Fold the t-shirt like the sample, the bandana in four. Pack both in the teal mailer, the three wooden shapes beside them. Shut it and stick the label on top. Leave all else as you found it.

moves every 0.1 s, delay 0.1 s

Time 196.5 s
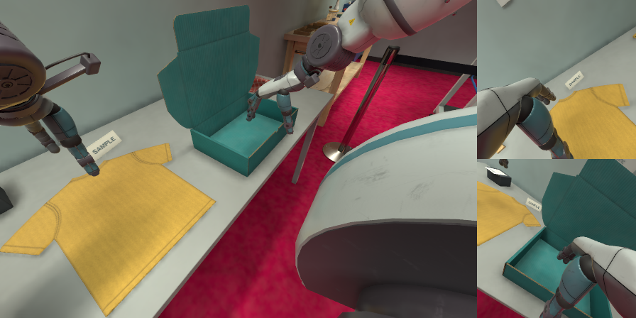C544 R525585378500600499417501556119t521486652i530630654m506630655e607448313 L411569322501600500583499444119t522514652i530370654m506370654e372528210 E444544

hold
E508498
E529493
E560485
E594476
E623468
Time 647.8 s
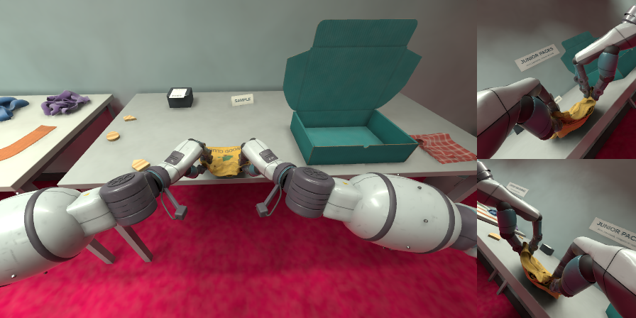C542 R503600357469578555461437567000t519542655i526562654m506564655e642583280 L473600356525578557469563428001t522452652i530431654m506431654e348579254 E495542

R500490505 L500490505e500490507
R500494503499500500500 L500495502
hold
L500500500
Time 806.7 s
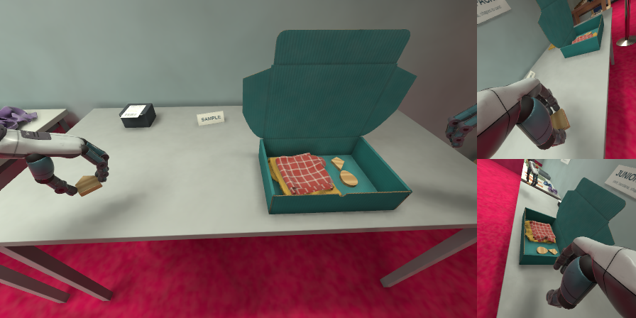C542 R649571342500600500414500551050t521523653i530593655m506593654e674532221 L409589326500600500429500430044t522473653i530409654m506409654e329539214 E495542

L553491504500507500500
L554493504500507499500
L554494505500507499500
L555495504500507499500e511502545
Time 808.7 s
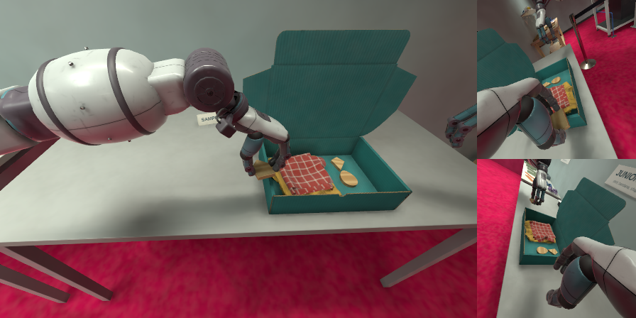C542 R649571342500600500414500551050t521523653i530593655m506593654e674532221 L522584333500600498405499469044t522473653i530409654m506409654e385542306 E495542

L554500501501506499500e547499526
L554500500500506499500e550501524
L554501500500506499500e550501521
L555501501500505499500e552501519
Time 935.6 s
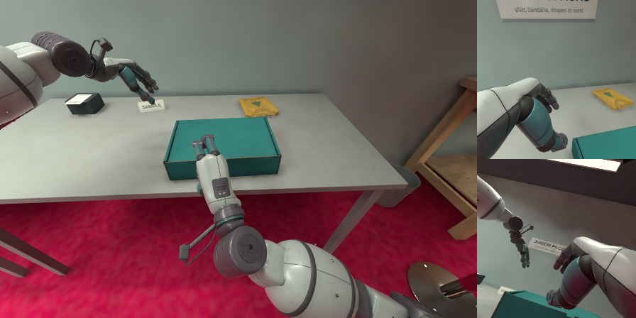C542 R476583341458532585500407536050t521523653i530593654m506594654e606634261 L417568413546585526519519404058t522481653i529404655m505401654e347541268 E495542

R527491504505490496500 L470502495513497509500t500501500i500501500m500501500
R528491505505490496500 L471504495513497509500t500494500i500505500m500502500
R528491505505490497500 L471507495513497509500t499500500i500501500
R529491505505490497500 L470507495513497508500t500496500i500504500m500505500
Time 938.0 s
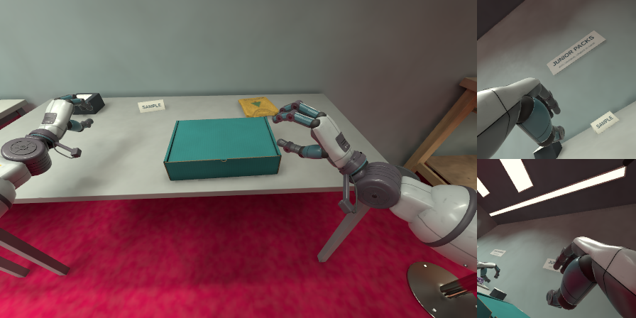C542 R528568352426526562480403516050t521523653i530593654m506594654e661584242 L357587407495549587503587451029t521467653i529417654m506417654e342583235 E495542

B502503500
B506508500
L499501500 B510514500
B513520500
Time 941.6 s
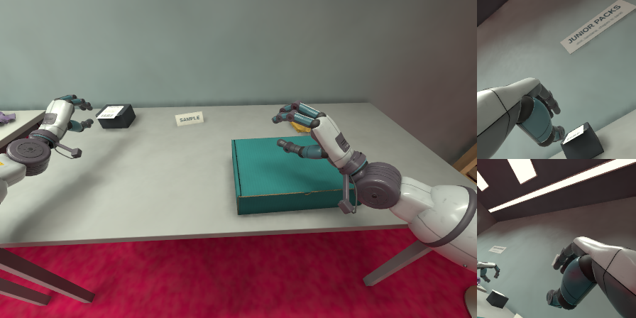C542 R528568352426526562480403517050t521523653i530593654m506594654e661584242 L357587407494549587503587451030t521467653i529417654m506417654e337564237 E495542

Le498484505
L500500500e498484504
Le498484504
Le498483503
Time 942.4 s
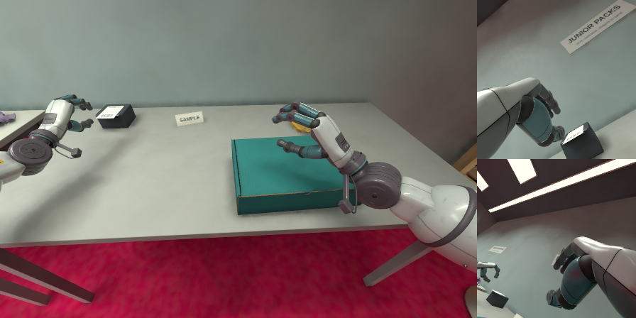C542 R528568352426526562480403516050t521523653i530593654m506594654e661584242 L357587407495549587503587451030t521467653i529417654m506417654e336555239 E495542

L500505502
L499510505
L498515508
L497517511499500500500
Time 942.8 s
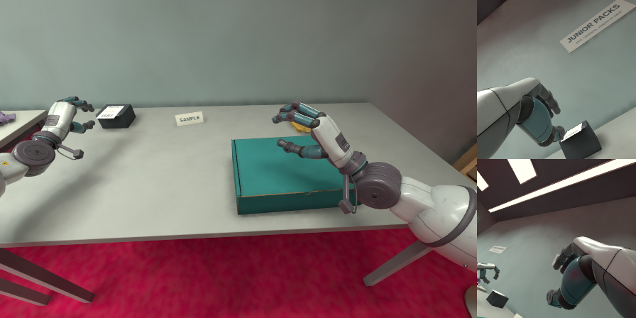C542 R528568352426526562480403516050t521523653i530593654m506594654e661584242 L357591409495549587503587451030t521467653i529417654m506417654e336557241 E495542

L497518513
L497517514e507507516
L497516515500501500500
L498514517
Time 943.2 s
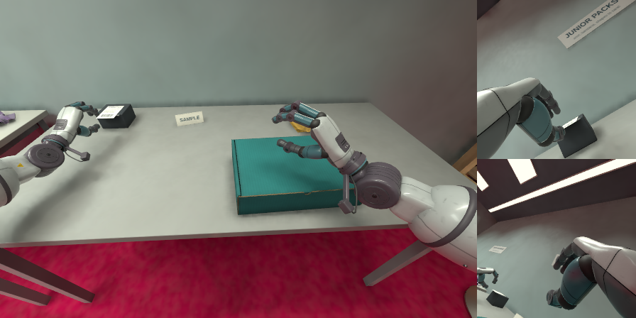C542 R528568352426526562480403517050t521523653i530593654m506594654e661584242 L356598414496550587502587450030t521467653i529417654m506417654e339561247 E495542

L497513518
L498511519
L498508515
L499505511
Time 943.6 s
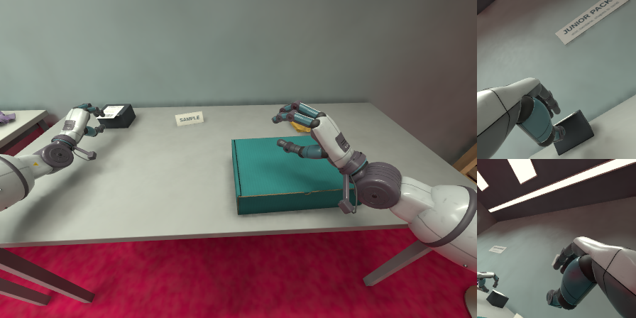C542 R528568352426526562480403517050t521523653i530593654m506594654e661584242 L355603422496550587502587450030t521467653i529417654m506417654e343565254 E495542

L499502505
hold
hold
hold
L500500501
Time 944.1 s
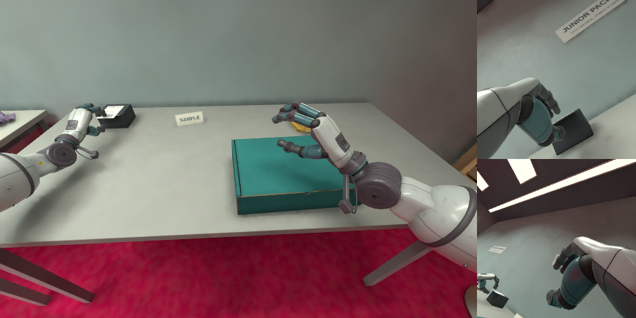C542 R528568352426526562480403516050t521523653i530593654m506594654e661584242 L355603423496550587502587450030t521467653i529417654m506417654e344565256 E495542

L500500503
L500500505m500501500
L499500505t500498500
L499500506t500495499i500503499m500502499
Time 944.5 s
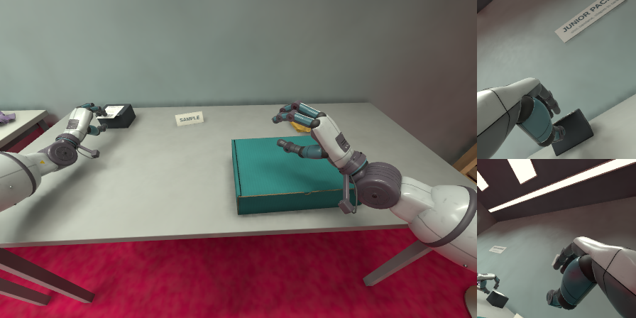C542 R529568352426526562480403516050t521523653i530593654m506594654e661584242 L354603424496550587502587450029t521467653i529417654m506417654e345566257 E495542

L500500506t500501500i500499500m501500500
L500500506t500498500i500501500m500501500e503498507
L500500506t500501501i500499501
L499500506t500498500
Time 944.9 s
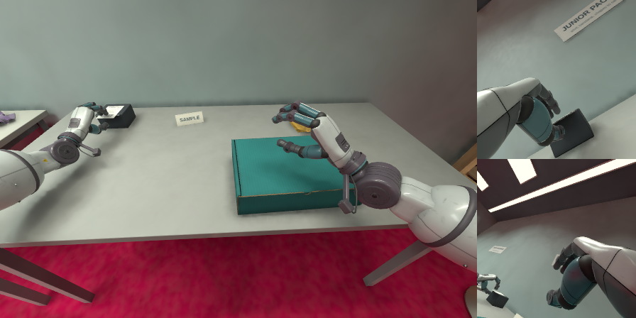C542 R528568352426526562480403516050t521523653i530593654m506594654e661584242 L354603427496550587502587450027t521465653i529418654m506418654e346566259 E495542

L499501506t500501500i500499500
L499500506t500499500i501500500
L500500506t500496499i500503499m500501499
L500501506t500500501i500501500m500501500
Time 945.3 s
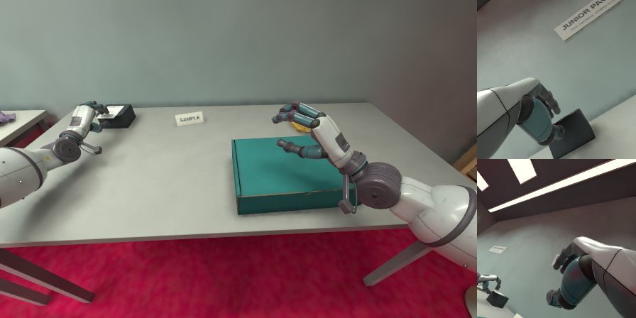C542 R528568352426526562480403516050t521523653i530593654m506594654e661584242 L354603430496550587502587450025t522464653i530418654m506419654e348566262 E495542

L500500506t500499500
L499500505t500502501i500498501m500499501
L499500505t500501500i500501500m500500501
hold
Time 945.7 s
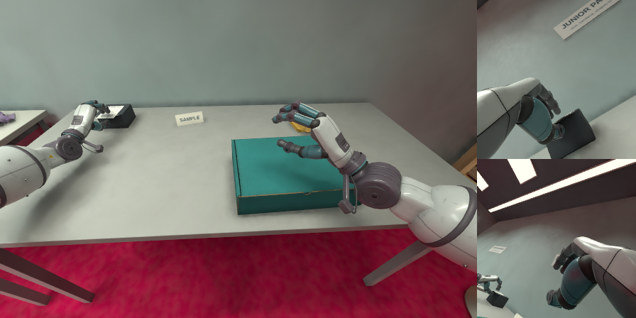C542 R528568352426526562480403517050t521523653i530593654m506594654e661584242 L354604432496550587502587450025t521464653i530418655m506419655e349567264 E495542

Lm500501500
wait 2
Lt500497500i500502501m500504500
Lt500495500i500504500m500506500
Lt500495500i500505500
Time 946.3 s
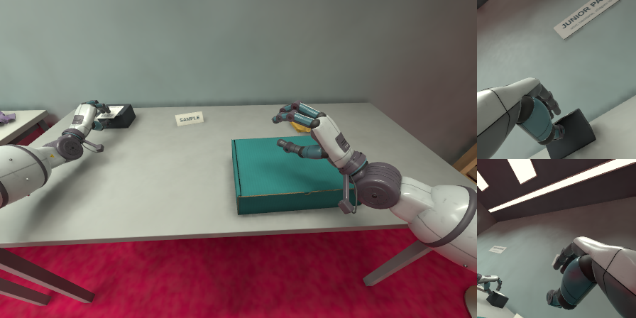C542 R528568352426526562480403516050t521523653i530593654m506594654e661584242 L354603432496550587502587450022t521463653i530420655m506422655e349567264 E495542

Lt500495500i500506500m500506500
Lt500495500i500505500m500506500
Lt500496500i500505500m500506500
Lt500495500i500506500m500506500
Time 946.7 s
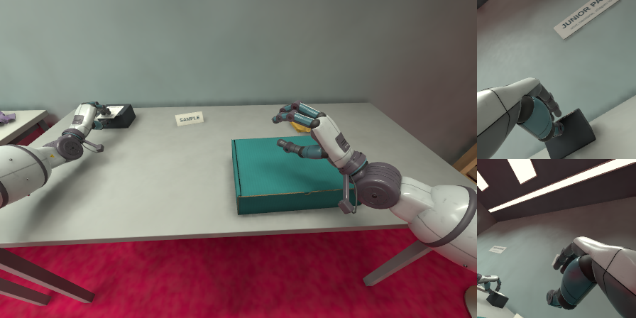C542 R528568352426526562480403516050t521523653i530593654m506594654e661584242 L354604432496550587502587450009t522457653i529427655m506429655e349567264 E495542

Lt500495500i500505500m500506500
Lt500495500i500506500m500501499
Li500502500
Lt500494498i500504498m501505497
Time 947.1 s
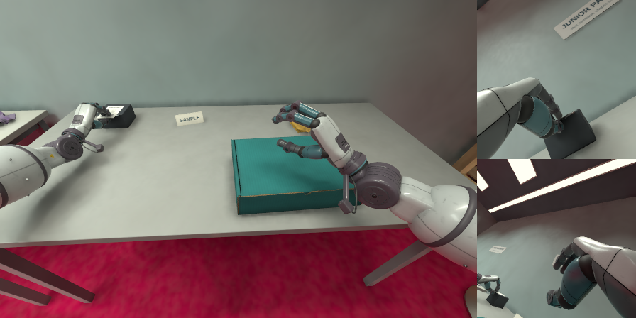C542 R528568352426526562480403516050t521523653i530593654m506594654e661584242 L354603432496550587502587450002t522454654i530432656m505431656e349567264 E495542

Lt501490496i500508496m501507497
Lt501486494i500511495m501508497
L500502501t501488495
Lt501488496
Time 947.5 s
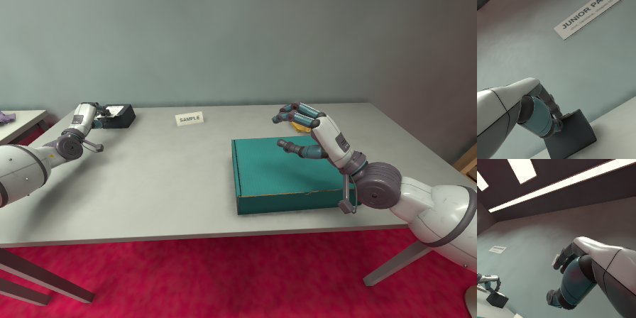C542 R528568352426526562480403516050t521523653i530593654m506594654e661584242 L354603432496549587502587451000t522451653i530433654m506432655e349567264 E495542

hold
Li499509497
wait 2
L500502500
L500500500
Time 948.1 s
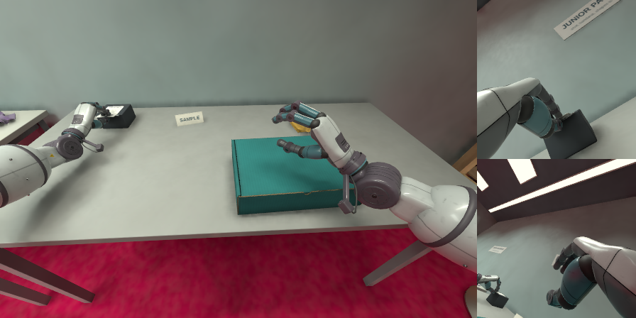C542 R528568352426526562480403516050t521523653i530593654m506594654e661584242 L354603432496549587502587451000t522451652i530433654m506433655e349567264 E495542

L500498501
L500496501
L500495501
L500494501
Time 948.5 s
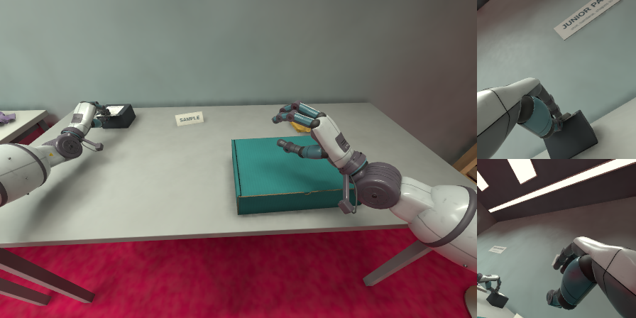C542 R528568352426526562480403516050t521523653i530593654m506594654e661584242 L354601433496550587502587450000t522450652i529434654m506434654e349566264 E495542

L500494501
L500493501
L500493501
L500493501
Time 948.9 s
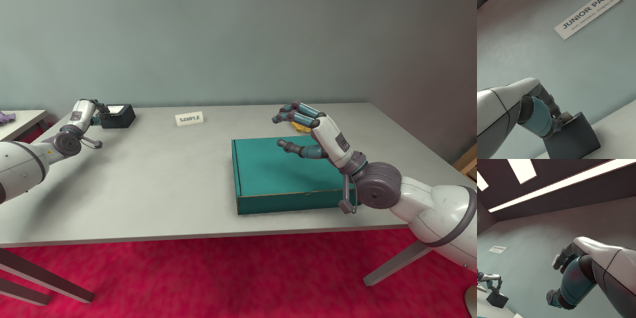C542 R528568352426526562480403516050t521523653i530593654m506594654e661584242 L354599433496550587502587450000t522450652i529434654m506434654e349565264 E495542

L500494502
L500494503
L500495503
L500495503
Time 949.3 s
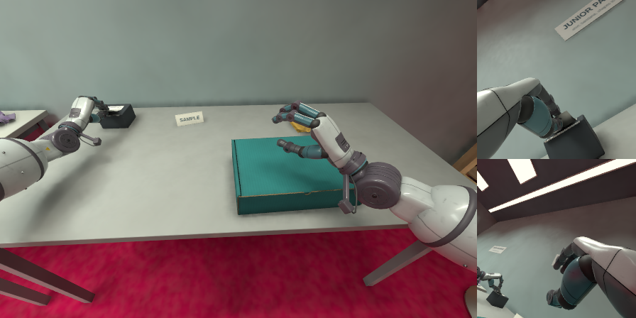C542 R528568352426526562480403516050t521523653i530593654m506594654e661584242 L354597434496550587502587450000t522450652i529434654m506434654e349565265 E495542

L500496503
L500496504
L500495503
L499494503e500494503
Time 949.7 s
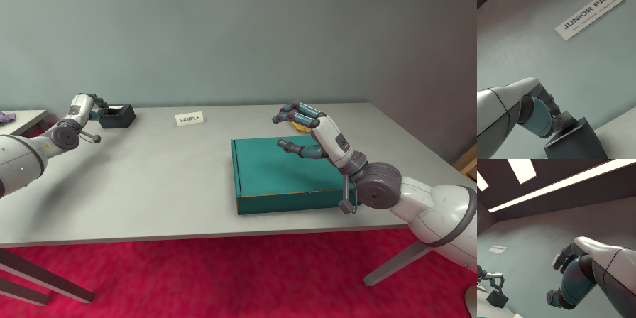C542 R528568352426526562480403516050t521523653i530593654m506594654e661584242 L354595435496550587502587450000t522450652i529434654m506434654e349564266 E495542

L499494503
L499494503
L500496503
L500495503
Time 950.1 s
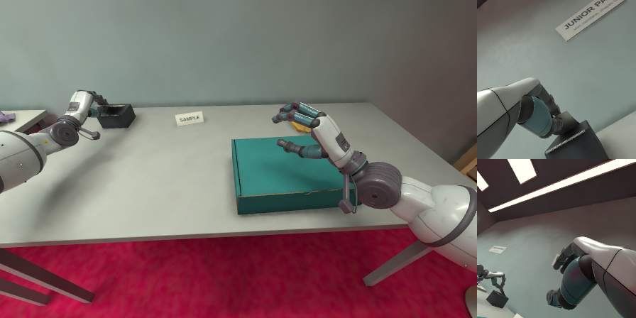C542 R528568352426526562480403516050t521523653i530593654m506594654e661584242 L353592437496550587502587450000t522450652i529434654m506434654e349562267 E495542

L500495503
L499494502
L499494502
L500494502i500509497m500504499
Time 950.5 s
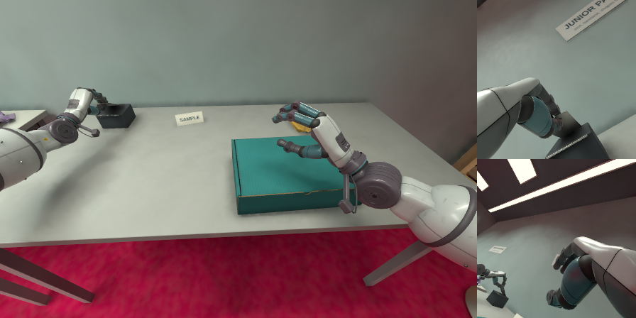C542 R528568352426526562480403516050t521523653i530593654m506594654e661584242 L353590438496550587502587450000t522450652i529434654m506434654e350562267 E495542

L500495503
L500495503
L500495503
L500494503
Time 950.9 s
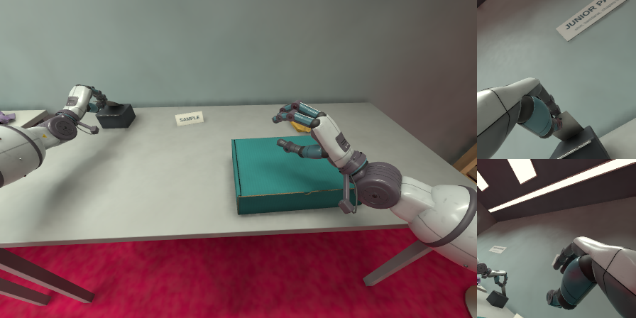C542 R529568352426526562480403516050t521523653i530593654m506594654e661584242 L353588439496550587502587450000t522450652i530435654m506434655e350561268 E495542

L500494502
L500495502
L500495502
L500495503
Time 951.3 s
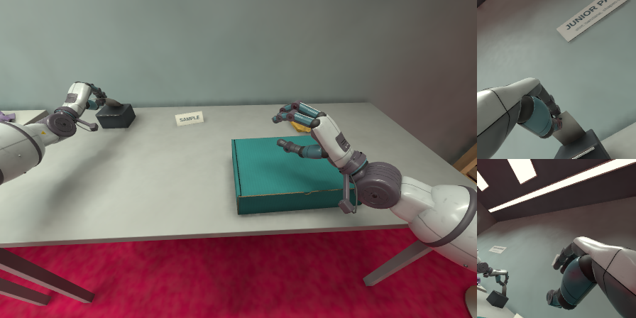C542 R528568352426526562480403516050t521523653i530593654m506594654e661584242 L353586440496550587502587450000t522450652i530435654m506434655e350560269 E495542

L500494503
L500495503
L499494503
L500495503
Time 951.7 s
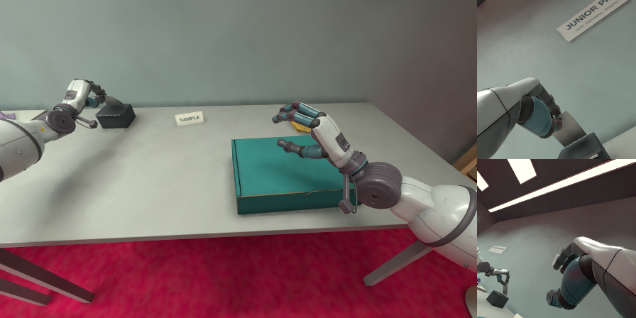C542 R528568352426526562480403516050t521523653i530593654m506594654e661584242 L353584441496550587502587450000t522450652i530435654m506434655e351560270 E495542

L500494502
L500495502
L500496502
L500498501
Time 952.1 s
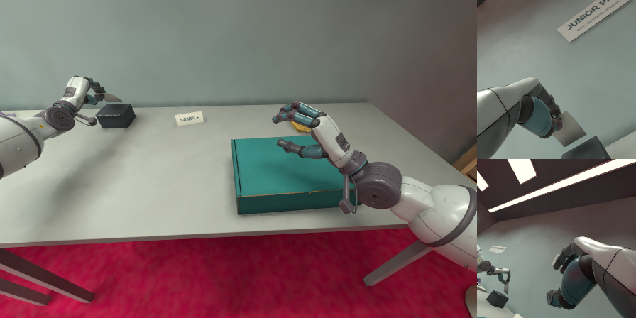C542 R528568352426526562480403516050t521523653i530593654m506594654e661584242 L353581442496550587502587450000t522450652i530435654m506434655e351559270 E495542

hold
hold
hold
R499498502498500498500t500501500i500499500m500499500 L503494492e494494493
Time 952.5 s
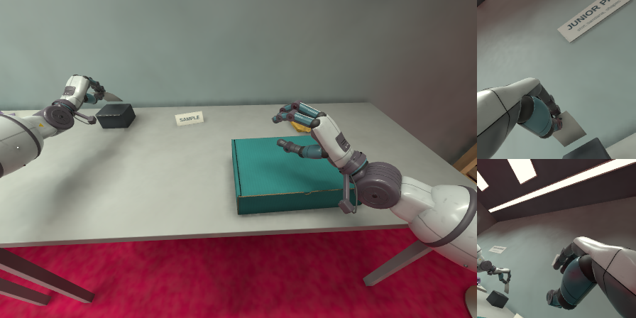C542 R528568352426526562480403516050t521523653i530593654m506594654e661584242 L353581442496550587502587450000t522450652i530435654m506434655e351559270 E495542

R499496504496500495500t500504500i500498500 L507486484e487487484
R498493506494499492500t500501500i500499500 L512478473e481481475
R496493508493499490500t500503500i500497500m500496500 L519478466t502490497m500505498
R495492510492499488500t500503500m500499500 L525482463
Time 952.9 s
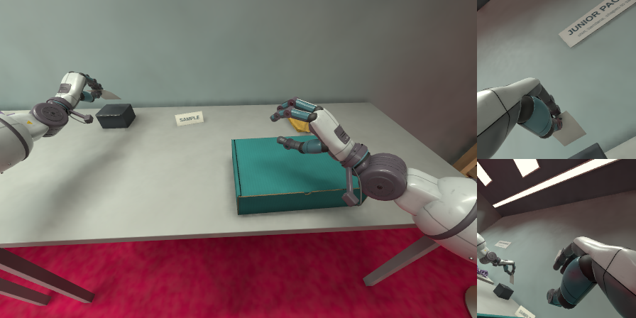C542 R527567355428538559470407523047t521525653i530591654m506592654e660583245 L358574432495550587502587451000t522450652i530435654m506434655e344553261 E495542

R494494510491499488500t501511498i500493499m500497499e476541511 L531489465499500500500
R495495511491500488500t500501500i500499500m500498500e475539516 L536493468
R495497512491500489500t500502500i500497500m500496500e481521521 L539493470500500500500
R495496513492500489500t499500501i500498501m500496501 L540495472
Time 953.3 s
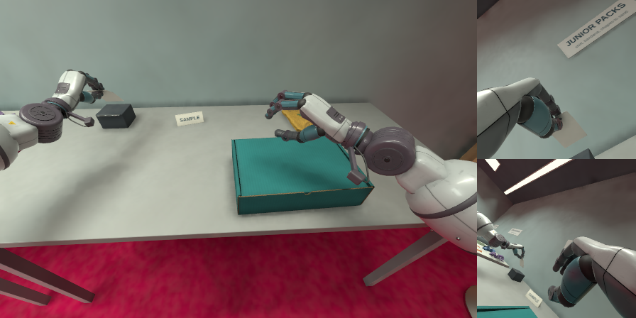C542 R525566358435554553457416533037t522530652i530587654m506589654e654594249 L370570420495550586503586450000t522451653i530435654m506435655e340548253 E495542

R493496512492500490500m500496500 L541495473500500500500e496491492
R493497512492500490500t500503500i500496500m500495500 L542497474
R493497512492500490500t500504499m500498499 L543497475
R492497513493500489500t501513497i500491498m500496499 L543498476500500500500
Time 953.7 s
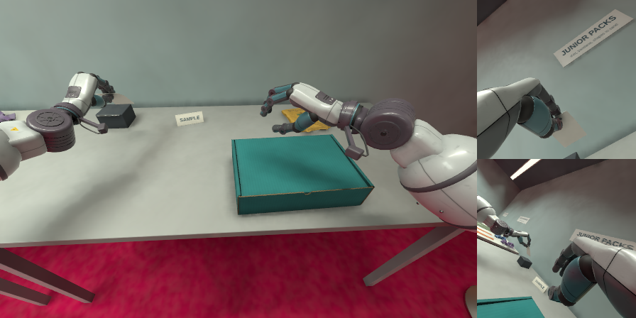C542 R522565364444571544444429543030t522532653i530583655m506583654e648592264 L389568407494550586503587450000t522451653i530435654m506435655e337545248 E495542

R491498513492500489500t500501500i500498500m500498500 L542499475e501498502
R490498514492499490500t500501501i500498501m500497501 L542500474
R490499515492499490500t500497501i500501500m500501500 L541500474500500500500
R489500515492499489500t501510498i500493498m500497499 L541500474
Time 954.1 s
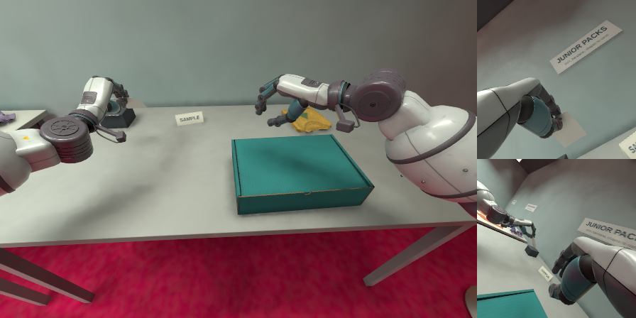C542 R519565369455583535434444549024t522536653i530580655m506581654e642588278 L406568396494550587503587450000t522451653i530435654m506435655e337545248 E495542

R488501516492500489500t500500501i500497500m500497500 L542500474e504500509
R487503517492500489500t500498501i500502501m500501501 L542501474500499499500
R486504518492500489500t500502500i500499500m500499500 L542501475
R485505518492499489500t499500500i500500501m500499500 L542501476
